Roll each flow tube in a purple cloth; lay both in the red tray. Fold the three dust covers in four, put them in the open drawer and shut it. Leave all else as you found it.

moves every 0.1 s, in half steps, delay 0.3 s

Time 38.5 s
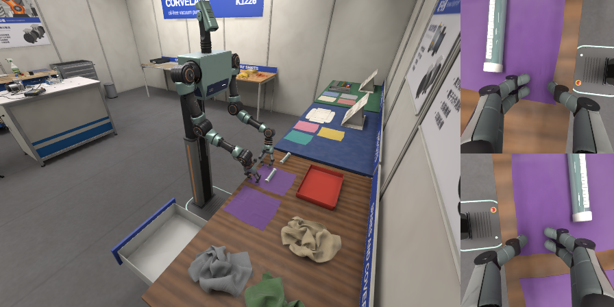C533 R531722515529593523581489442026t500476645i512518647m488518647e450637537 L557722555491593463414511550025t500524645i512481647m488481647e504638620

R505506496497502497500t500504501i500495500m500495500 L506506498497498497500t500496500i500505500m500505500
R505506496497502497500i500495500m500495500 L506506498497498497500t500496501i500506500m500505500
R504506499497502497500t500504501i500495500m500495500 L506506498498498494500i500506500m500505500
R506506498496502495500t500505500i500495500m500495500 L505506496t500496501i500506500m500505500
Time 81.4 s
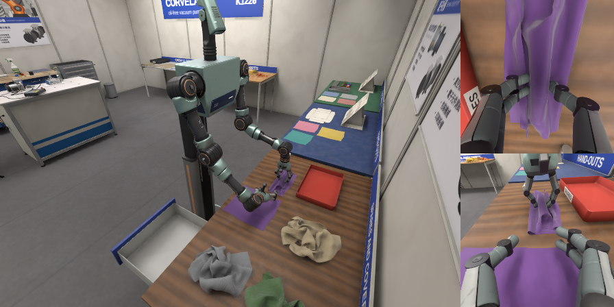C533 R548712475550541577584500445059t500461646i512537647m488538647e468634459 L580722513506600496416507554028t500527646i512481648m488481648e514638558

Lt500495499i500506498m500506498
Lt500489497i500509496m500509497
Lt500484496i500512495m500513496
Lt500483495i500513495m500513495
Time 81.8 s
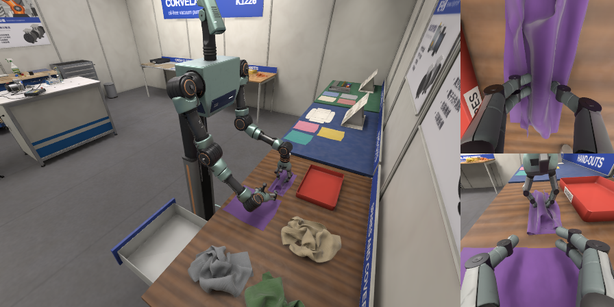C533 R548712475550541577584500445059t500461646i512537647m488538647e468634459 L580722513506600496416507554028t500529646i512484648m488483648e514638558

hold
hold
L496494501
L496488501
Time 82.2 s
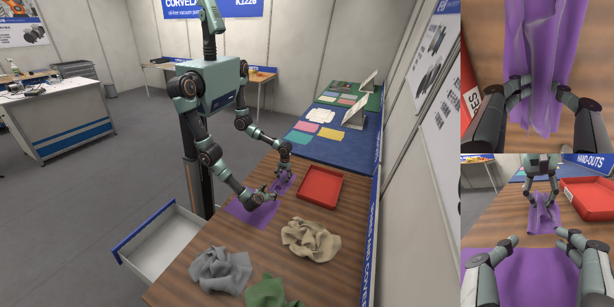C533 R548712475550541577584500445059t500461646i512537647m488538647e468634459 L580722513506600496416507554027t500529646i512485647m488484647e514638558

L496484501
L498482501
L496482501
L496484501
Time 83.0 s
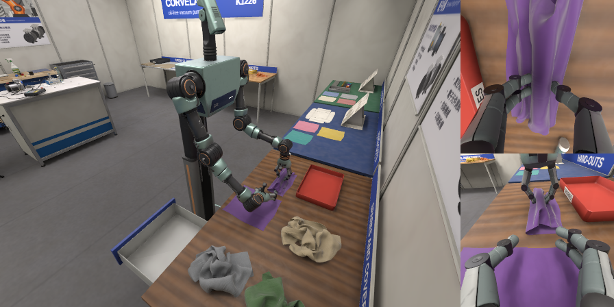C533 R548712475550541577584500445059t500461646i512537647m488538647e468634459 L579717513506600496416507554027t500529646i512485647m488485647e512638559

L495478504505500509500
L495478504505500509500
L495478504505500507500
L493478503505500507500
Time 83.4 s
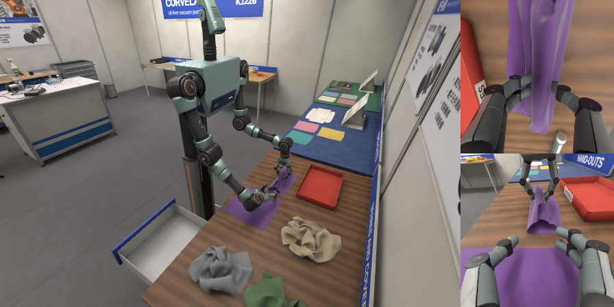C533 R548712475550541577584500445059t500461646i512537647m488538647e468634459 L578713514503600498416504554027t500529646i512485647m488485647e511638559

L494478502505500509500
L495478504505500509500
L497484503
hold
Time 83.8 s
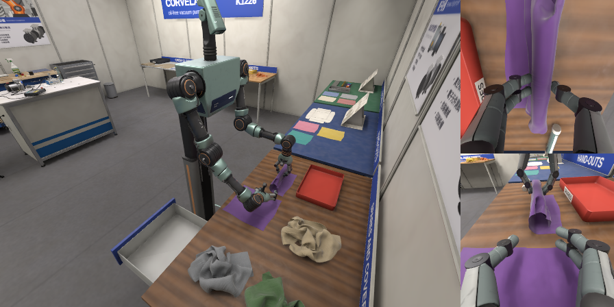C533 R548712475550541577584500445059t500461646i512537647m488538647e468634459 L577709515497600502416497554027t500529646i512485647m488485647e513638558

hold
hold
hold
R490498506 L488498507505500507500
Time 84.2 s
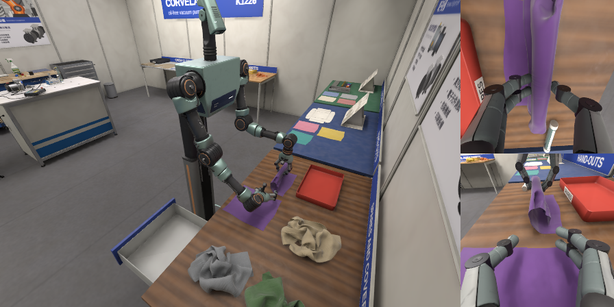C533 R548712475550541577584500445059t500461646i512537647m488538647e468634459 L577707515494600504416493554027t500529646i512485647m488485647e514638557

R481500512502500499500 L479500512510500515500
R476500516 L476500516511500517500
R477500513502500499500 L476498516511500517500
R478502515502500499500 L474498516511500517500
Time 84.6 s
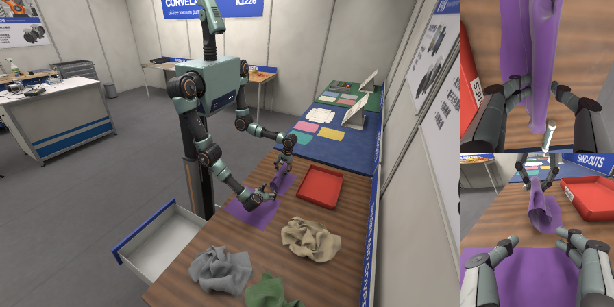C533 R547712476550541577584500446059t500461646i512537647m488538647e467635460 L575707516491599507417489554027t500529646i512485647m488485647e515638556

R479502512501500497500 L474500516511500517500
R480502514503500497500 L476500516511500517500
R479500512 L478500515511500517500
R477500513502500499500 L479500512512500519500
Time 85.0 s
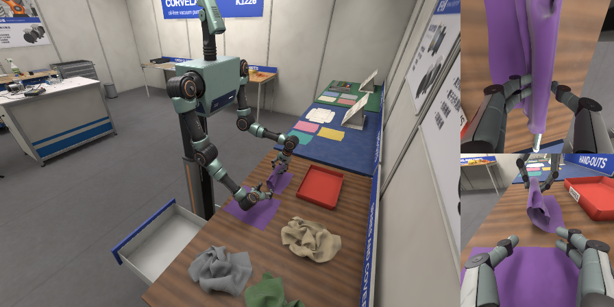C533 R542713479550539577584500446059t500461646i512537647m488538647e462637463 L570707520478596515419473552026t500528646i512485647m488485647e517637555

R478502515502500499500 L483500511512500521500
R478502515 L485502510515500522500
R480500514502500499500 L485504510515500522500
R478502515504500499500 L485504510513500523500
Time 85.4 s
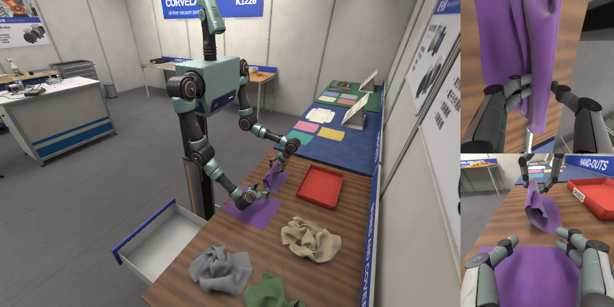C533 R538713481551537578584500445059t500461646i512537647m488538647e458638465 L565707523464591523424458549026t500528646i512485647m488485647e521636554

R477502513 L485502510513500523500
R477502513501500497500 L485502510515500522500
R479500512501500497500 L485500510514500518500
R487500510 L490498506507500512500
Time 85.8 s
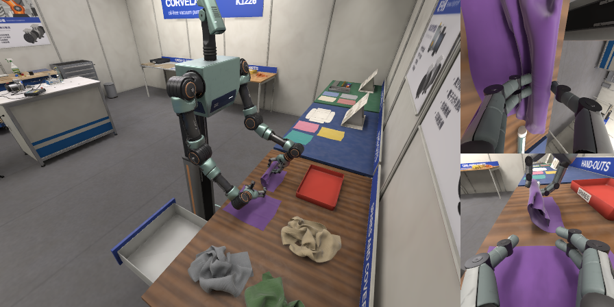C533 R533714484551535578584500445059t500461646i512537647m488538647e454639467 L561709525449580533433440544026t500528646i512485647m488485647e529633549

hold
hold
hold
hold
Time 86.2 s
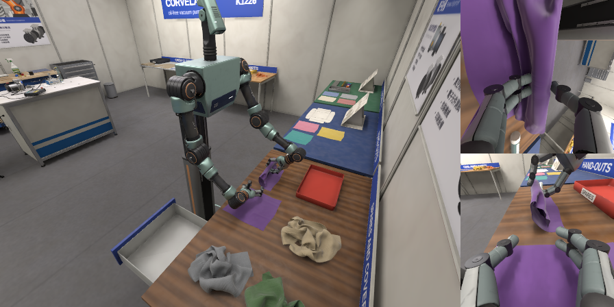C533 R530715486551534579584500445059t500461646i512537647m488538647e450639469 L559709527440570539441429538026t500528646i512485647m488485647e538628545

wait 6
R501498497 L504498499498500494500
R503498497 L510498494496500491500
R503500497502500499500 L512500491495500491500
R505500496 L512498491495500491500
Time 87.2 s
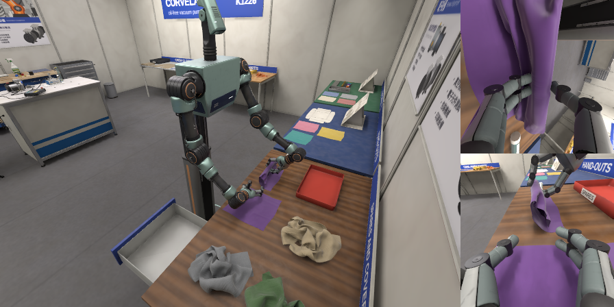C533 R530715486551534579584500445059t500461646i512537647m488538647e451639469 L559709526440571538441429539026t500528646i512485647m488485647e538628545

R505498496 L512498493495500491500
R506498498 L512498493495500491500
R506498498 L510498494495500491500
R506498498 L512500493495500491500
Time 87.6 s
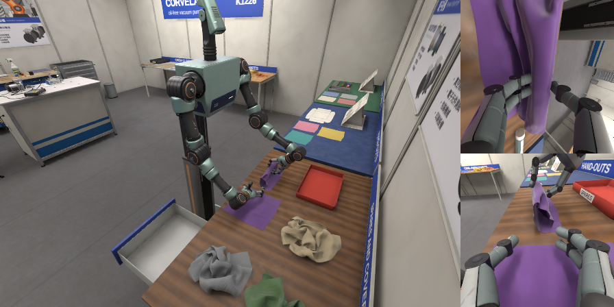C533 R531715485551534579584500445059t500461646i512537647m488538647e453639468 L562709525445576536437434541026t500528646i512485647m488485647e536629546

R504500499501500497500 L512504493495500491500
R503500497 L510506494495500491500
R505498496 L509508495495500491500
R505498496 L509506495495500491500
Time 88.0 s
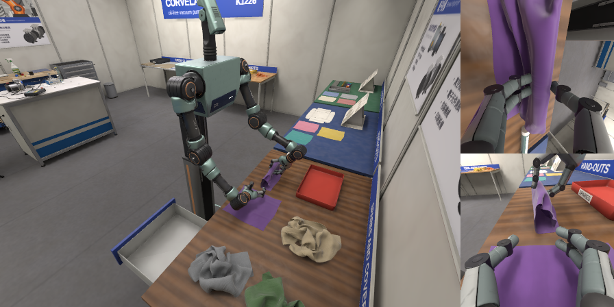C533 R533715485551534579584500445059t500461646i512537647m488538647e454638467 L565709523450580532433440544026t500528646i512485647m488485647e535629546

R506498498 L510506494494500490500
R503498497 L510508492494500490500
R505498496 L508508493495500491500
R505500496502500499500 L509508495495500491500
